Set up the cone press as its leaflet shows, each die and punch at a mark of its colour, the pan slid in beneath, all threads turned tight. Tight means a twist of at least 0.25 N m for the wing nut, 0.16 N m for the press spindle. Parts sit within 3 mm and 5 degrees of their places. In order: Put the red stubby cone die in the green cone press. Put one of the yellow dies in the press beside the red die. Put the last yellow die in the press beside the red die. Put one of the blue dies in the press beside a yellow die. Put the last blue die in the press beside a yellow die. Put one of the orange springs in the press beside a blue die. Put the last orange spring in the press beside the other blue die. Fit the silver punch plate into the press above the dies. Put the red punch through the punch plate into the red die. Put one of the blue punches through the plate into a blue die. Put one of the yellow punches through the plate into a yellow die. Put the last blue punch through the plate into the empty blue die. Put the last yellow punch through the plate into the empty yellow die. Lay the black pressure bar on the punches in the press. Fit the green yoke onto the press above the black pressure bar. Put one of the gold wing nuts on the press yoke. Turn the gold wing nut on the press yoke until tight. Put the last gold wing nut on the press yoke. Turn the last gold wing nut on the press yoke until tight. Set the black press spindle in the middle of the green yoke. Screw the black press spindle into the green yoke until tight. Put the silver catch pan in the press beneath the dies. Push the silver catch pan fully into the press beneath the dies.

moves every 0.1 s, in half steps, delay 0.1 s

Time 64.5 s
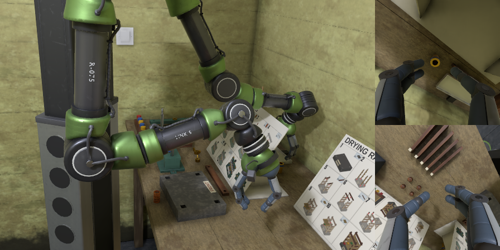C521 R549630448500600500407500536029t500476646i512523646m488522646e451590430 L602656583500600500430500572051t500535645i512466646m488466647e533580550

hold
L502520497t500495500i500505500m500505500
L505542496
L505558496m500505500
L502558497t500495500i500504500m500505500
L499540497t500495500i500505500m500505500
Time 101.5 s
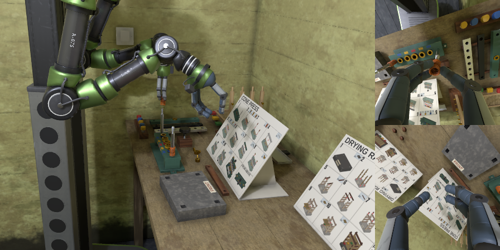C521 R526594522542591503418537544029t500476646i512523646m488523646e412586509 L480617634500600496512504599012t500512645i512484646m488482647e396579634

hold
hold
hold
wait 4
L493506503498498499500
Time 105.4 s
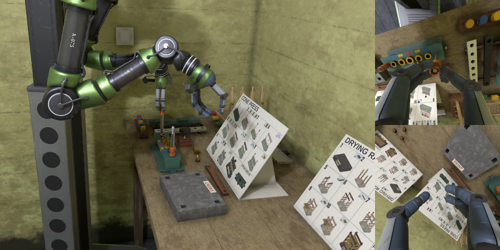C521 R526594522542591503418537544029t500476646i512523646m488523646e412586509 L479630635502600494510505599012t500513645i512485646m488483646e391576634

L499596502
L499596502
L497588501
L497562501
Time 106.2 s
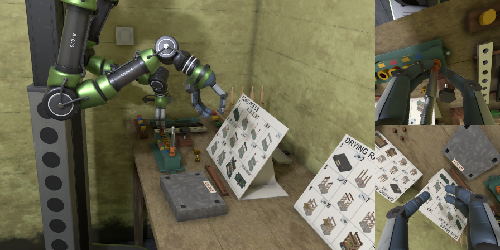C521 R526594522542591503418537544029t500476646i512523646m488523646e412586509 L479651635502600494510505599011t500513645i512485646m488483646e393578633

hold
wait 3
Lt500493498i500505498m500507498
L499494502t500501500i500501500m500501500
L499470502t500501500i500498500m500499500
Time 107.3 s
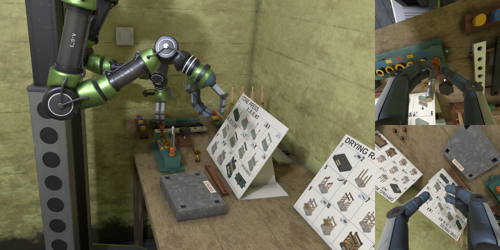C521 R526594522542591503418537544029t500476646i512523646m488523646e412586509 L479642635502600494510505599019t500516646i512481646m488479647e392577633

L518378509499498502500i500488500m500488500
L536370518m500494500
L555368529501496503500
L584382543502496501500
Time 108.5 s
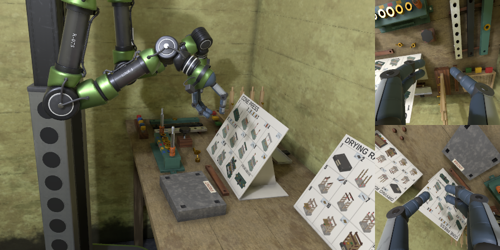C521 R526594522542591503418537544029t500476646i512523646m488523646e412586509 L522613657500600495502505600048t500534646i512468646m488468647e441590626

L537582557503486499500
L466592542504482498500
L410596528504480498500
L375596519506478499500
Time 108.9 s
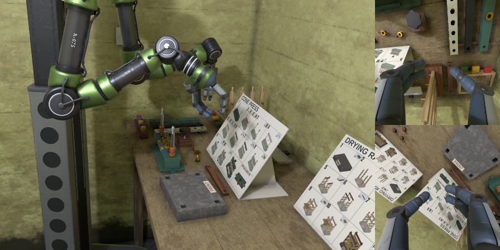C521 R527595522542591503418536544029t500476646i512523646m488523646e412586509 L528626666500600496495504600048t500534646i512468646m488468647e449590629

L360596514504478500500
L356596512504478500500
L356596512503478502500
L359594511503480502500
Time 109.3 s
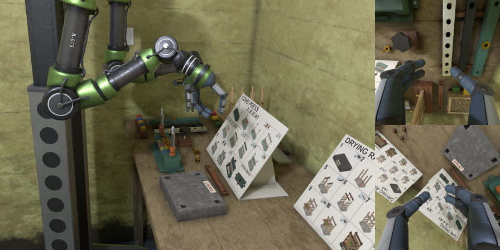C521 R526594522542591503418537544029t500476646i512523646m488523646e412586509 L507641669501600498483502599048t500534646i512468646m488468647e432590623

L366592511503480502500
L397588507
L436582504502490501500
L468558501
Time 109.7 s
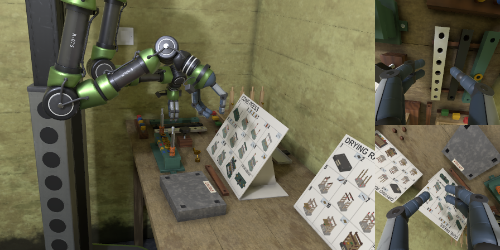C521 R526594522542591503418537544029t500476646i512523646m488523646e412586509 L488655671500600499474501596048t500534646i512468646m488468647e418587615

hold
hold
hold
hold
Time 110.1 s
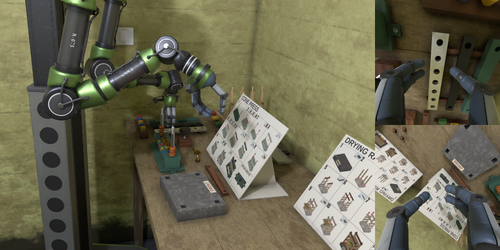C521 R526594522542591503418537544029t500476646i512523646m488523646e412586509 L486661671500600500472500596048t500534646i512468646m488468647e417587614

hold
hold
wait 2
L520506506
L541512510
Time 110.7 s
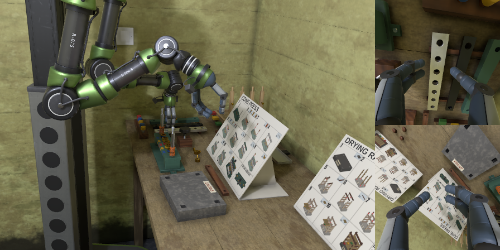C521 R526594522542591503418537544029t500476646i512523646m488523646e412586509 L486661671500600500472500596048t500534646i512468646m488468647e417587614

L561518516501502498500
L571520520
L568526520
L560532518
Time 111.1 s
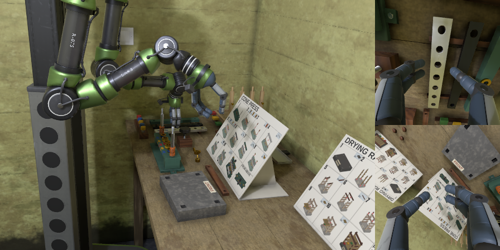C521 R526594522542591503418537544029t500476646i512523646m488523646e412586509 L493663673500600500473500596048t500534646i512468646m488468647e423588618

L540538512
L522540507
L508532503
hold
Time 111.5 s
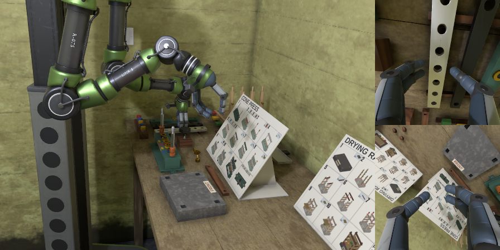C521 R526594522542591503418537544029t500476646i512523646m488523646e412586509 L501669675500600500473500596048t500534646i512468646m488468647e431590622

hold
hold
hold
hold
hold
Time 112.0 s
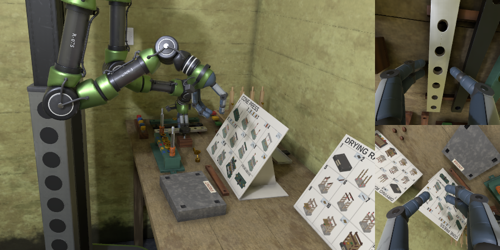C521 R526594522542591503418537544029t500476646i512523646m488523646e412586509 L502671675500600500473500596048t500534646i512468646m488468647e432590623

hold
L497498498
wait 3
Lt500496500i500504500m500504500
Lt500488500i500512500m500512500
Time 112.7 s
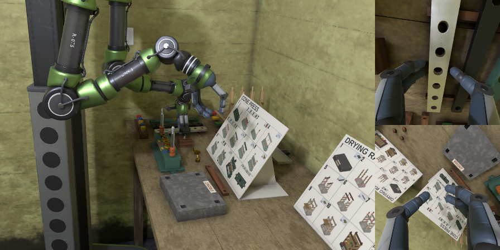C521 R526594522542591503418537544029t500476646i512523646m488523646e412586509 L501671675500600500473500596048t500534646i512468646m488468647e432590623

Lt500488500m500512500
Lt500489500i500511500m500511500
Lt500496498i500502499m500503499
Lt500488495i500508497m500508496
Lt500480491i500514494m500514494
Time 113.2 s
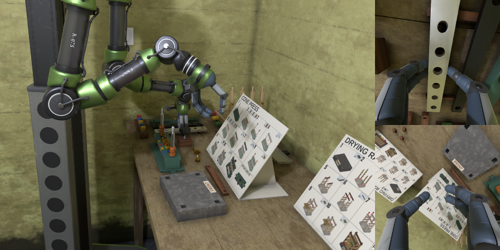C521 R526594522542591503418537544029t500476646i512523646m488523646e412586509 L502671675500600500473500596032t500525646i512476647m488476648e432590622

hold
Lt500479493i500517495m500517495
Lt500480493
hold
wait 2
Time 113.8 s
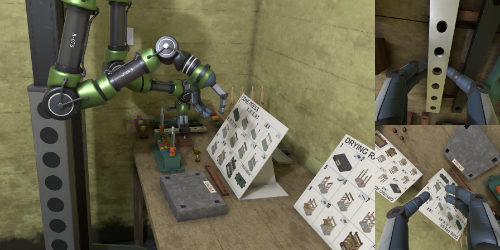C521 R526594522542591503418537544029t500476646i512523646m488523646e412586509 L501671675500600500473500596030t500523645i512476646m488476646e432590623

L498470499
L498436499
L499392497500502500500
L501360491500506500500
L502344478500512500500
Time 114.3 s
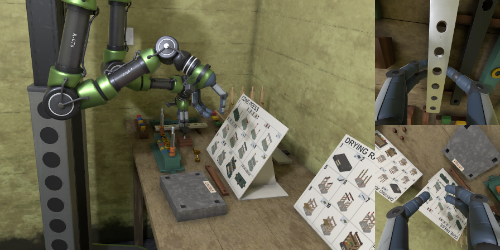C521 R526594522542591503418537544029t500476646i512523646m488523646e412586509 L502664675500600500473500596030t500523644i512476646m488476646e430590622

L504340460499522502500
L510348437497534501500
L513360413497546501500
L514380390497560501500
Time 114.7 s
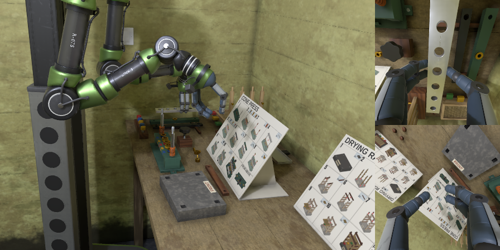C521 R526594522542591503418537544029t500476646i512523646m488523646e412586509 L503640670500600500482500598030t500523644i512476646m488476646e426589621

L510400371497572501500
L499426354496584502500
L487446344496594502500
L472464341496600502500
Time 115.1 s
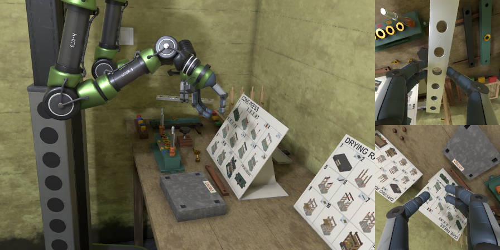C521 R526595522542591503418537544029t500476646i512523646m488523646e412586509 L505623652500600500517501599030t500523644i512476646m488476647e419588623

L458474344497602501500
L447480351497604501500
L437482359496604500500
L427488369496602500500
